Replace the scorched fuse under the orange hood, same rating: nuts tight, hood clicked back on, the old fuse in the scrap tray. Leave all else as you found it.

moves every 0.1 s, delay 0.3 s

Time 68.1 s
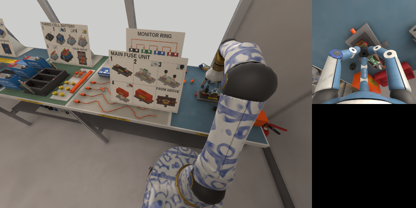C553 R578620371500600500595500530021t500481646i516509646m484510646e550544296

R500500499499443500500
R500499500499443501500i488491493m512492494
R501499500499443501500
R501500500500444500500
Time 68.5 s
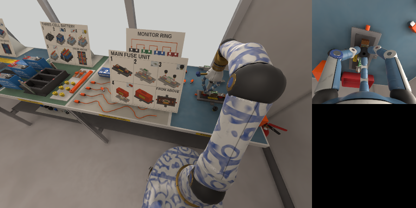C553 R578620371500600500540500592021t500481646i516510646m484510646e554544295

R500500499500443500500
R500499500499443501500
R501500500499444501500
R501500500500444500500
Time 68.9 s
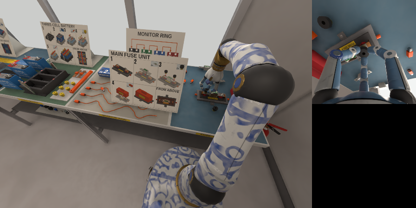C553 R578620371500600500456500590021t500481646i516509646m484510646e557544294

R500500500500443500500
R500500500499443500500
R500500500499443500500
R500500501500443501500
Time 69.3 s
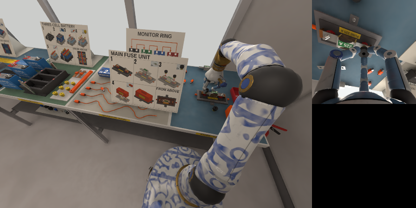C553 R578620371500600500403500525021t500481646i516509646m484510646e560544293

R500500501500443501500
R500500501500447500500
R500500501500455500500
R500500501500463500500
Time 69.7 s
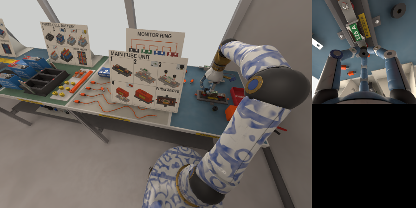C553 R578620371500600500418500443021t500481646i516509646m484510646e564545292

R500500501500468500500e512503498
R499500501500480500500i489490494
hold
hold
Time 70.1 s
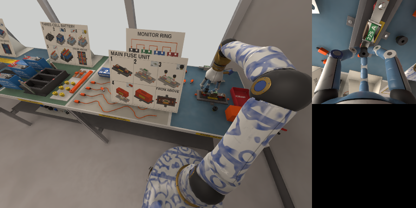C553 R578620371501600500469500405021t500481646i516509646m484510646e567545291

hold
Rt500505498i494495497m506495497
R500500501500502501500t500499500i499500500m500499500
R500500500500507501500i501500500m499500500
R500500500500516500500t500498500i501501500m499501500
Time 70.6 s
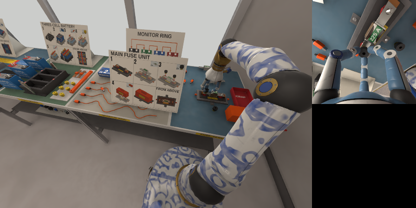C553 R578620371501600500481500402021t500481646i516509646m484510646e569546291

R499500500500533499500t500498500i502501500m498501500
R500500500500548500500t500497500i502502500m498501500
R500500500500554500500m498500500
R500500500500555499500i502501500
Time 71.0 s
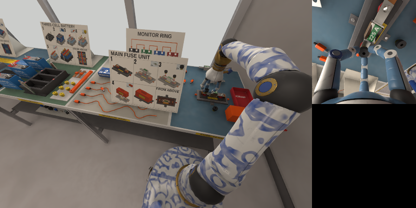C553 R578620371500600500470500405025t500480646i518510647m483512647e569546291

R500500500500556499500t500499500m498500500
R500499500501556500500
R500499500501555500500t500499500
R500500499500556500500
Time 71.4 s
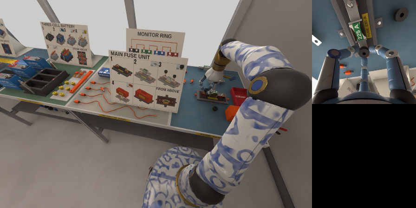C553 R578620371500600500412500453030t500477646i520511647m481512647e565545292

R500500500500556500500i500501500
R500500500500556499500
R500499500500555499500
R500499500500555500500
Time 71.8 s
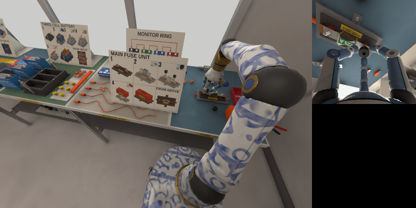C553 R578620371500600500406500535032t500476646i521512647m479512647e561544292

R500500500501556500500
R500500500501556499500
R500500499500556499500
R500500500500555500500
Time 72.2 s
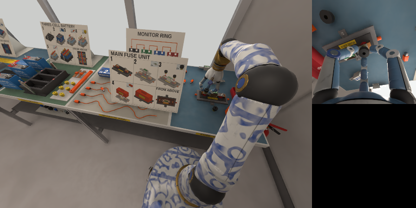C553 R578620371500600500464500593033t500476646i521512647m479512647e558544294

R501500500501555500500
R501499500501556500500
R500499499500556499500
R499500500500555499500
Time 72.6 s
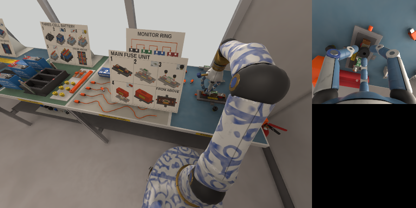C553 R578620371500600500546500589033t500476646i521512647m479512647e555544294

R500500500501555499500
R500500500501556500500
R500500500501555500500
R500499500501555499500
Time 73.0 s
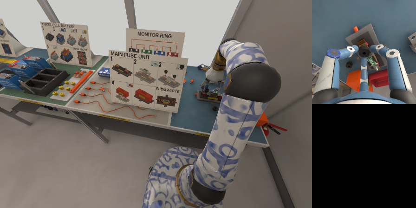C553 R578620371500600500597500525033t500476646i521513647m479512647e552544295

R500499499500555499500
R500500500500556500500
R500500500501556500500e496501502
R500500500501554499500
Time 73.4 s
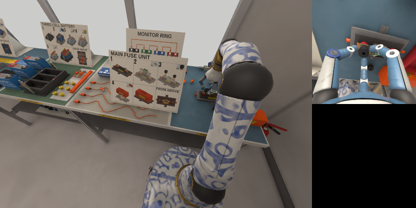C553 R578620371500600500583500444033t500476646i521513647m479512647e548544296

R501500500500546499500
R500500500500538500500
R500500500500534500500e491502504
R500499499500524500500e489503505
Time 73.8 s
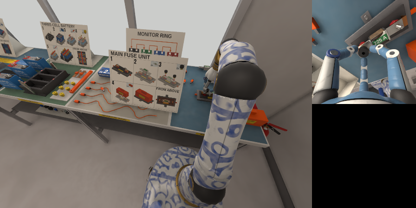C553 R578620371500600500514500401033t500476646i521513647m479512647e546545297

hold
R500500500
hold
R500500500500500500500t500501500i499499500m501499500
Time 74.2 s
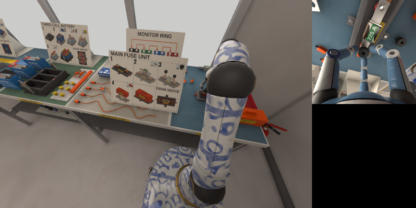C553 R578620371500600500465500406033t500476646i521513647m479512647e542546299

Rt500505500i495497500m504497500
hold
Rt500505500i495497500m504497500
Rt500499500i495497500m500500499
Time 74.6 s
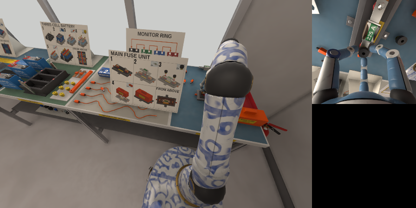C553 R578620371500600500464500407032t500476646i520512647m480512647e542546299

Rt500499500i495497500
Rt500504499i496497498m505497498
Rt500509497i492495495m510494496
R499500500500499500500
R500500500500483500500t500509496i490494494m511494495
R500500500500460500500
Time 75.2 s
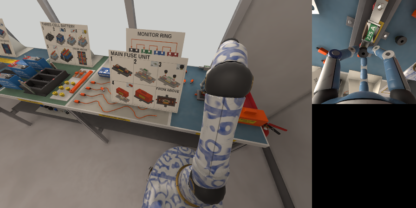C553 R578620371500600500464500407025t500478647i515509648m481511646e542546299

R500499500500447500500m511494495
R499499500499443500500t500509496i489493494m513493494
R500499500499443500500t500511496i488492493m514493494
R500499500500443501500t500511495i486491492m515493493
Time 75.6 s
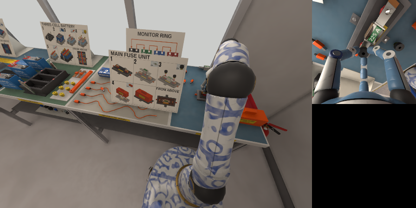C553 R578620371500600500492500400022t500480647i514509646m482510646e543546299

R500500499500443501500
R500500499499443500500t500511495
R499499499499444500500i487492493
R499499499499443501500
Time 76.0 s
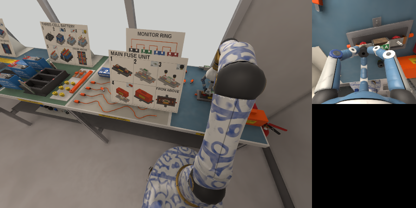C553 R578620371500600500570500429022t500480647i515509646m483510646e547545297

R500500499499443501500
R500500499499444501500
R500500499500444501500
R500500499500443501500
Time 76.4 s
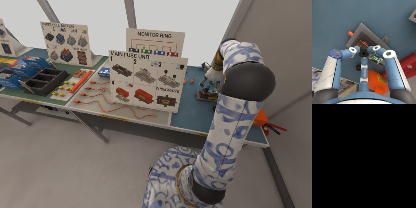C553 R578620371500600500600500507022t500481646i515509647m484511646e550544296

R500500499499443500500
R500500499499443500500
R500500499499443500500
R501500499499443500500
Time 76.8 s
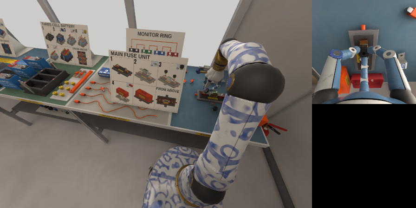C553 R578620371500600501560500580022t500481646i515509647m484511646e553544295

R501500499499443501500
R501500500499443501500
R500500500499443500500
R500500500500443500500
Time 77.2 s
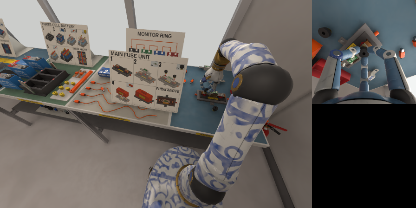C553 R578620371500600500478500598022t500481646i515509647m484511646e556544294

R501500500500444500500
R501500500499444500500
R500500500499443500500i487493493
R500500500500443501500
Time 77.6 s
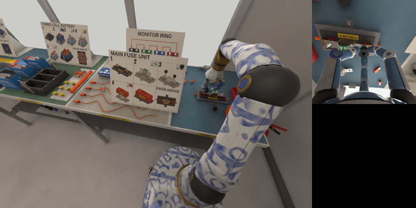C553 R578620371500600500412500547022t500481646i515509647m484511646e560544293

R500500500500443501500
R500500500500444500500
R500500500500451500500
R500500501500461500500
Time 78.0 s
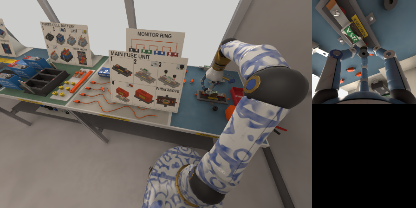C553 R578620371500600500407500463022t500481646i515509647m484511646e563545292

R500500501500467500500
R499500500499471500500e512503499
R499500500500483500500
hold
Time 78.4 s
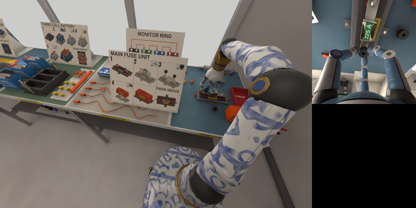C553 R578620371500600500455500411022t500481646i515510647m484511646e566545291

R499500500500499500500t501509496i488493494m513492493
Rt501508497i489494495m511493494
Rt501509496i488493494m513493493
Rt501507497i490495495m510494495
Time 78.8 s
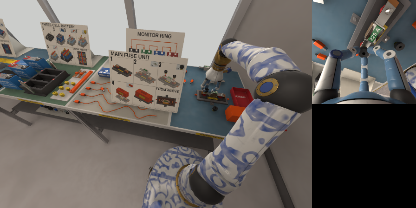C553 R578620371500600500481500402022t500481646i515509647m484511646e570546291

Rt500502499i497498499m503498499
R500500500500502500500t500499500i500501500m499500500
R500500500500508500500t500499500i501501500m499501500
R500500500500517500500t500498500i501501500m498501500
R500500500500534500500t500498500i502501500m498501500
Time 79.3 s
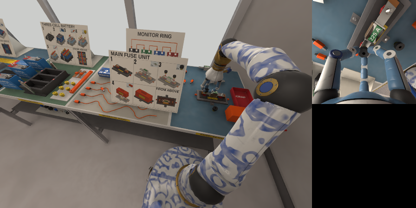C553 R578620371500600500481500402023t500480646i516510647m483511646e570546291

R500500500501549500500t500497499i502502499m497501500
R500500500501555500500t500498500m498501500
R500500500500555500500t500499500
R500499500500556500500i502501500m499500500
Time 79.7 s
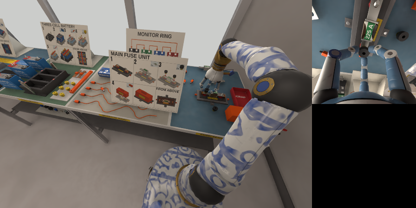C553 R578620371500600500445500416028t500477647i519511647m481512646e568546291

R500499500500556499500
R500500500500555499500
R500500500500555500500i501500500
R501500500500556500500
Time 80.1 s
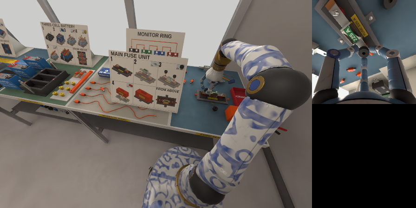C553 R578620371500600500401500486032t500476646i520512646m480513646e564545292

R501499500500556500500
R500500500500555500500
R500500499500555499500
R500500500500556499500
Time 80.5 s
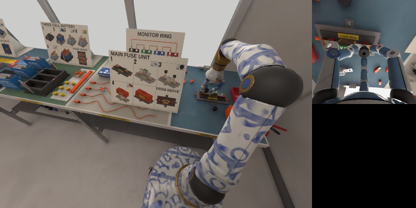C553 R578620371500600500424500564032t500476646i521512646m479512646e561544293

R500499500501556499500
R500500500501555500500
R500500499501555500500
R500500500500555500500
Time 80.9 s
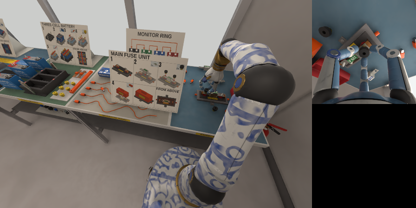C553 R578620371500600500497500600032t500476646i521512646m479512646e557544294

R500499500500556500500
R500500500500556499500
R500500500500555499500
R500500500501555500500
